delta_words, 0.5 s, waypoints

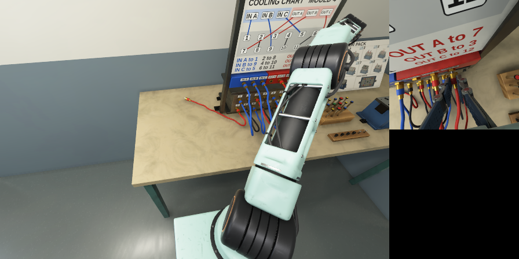R 488 461 698, -6 93 36, 99 0 17, 15. Base. Head -9 50. Camera 690, 0 77 64, 100 0 0

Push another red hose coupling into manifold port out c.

R left 9 away 28 tipaway 2 close 15 B500500500
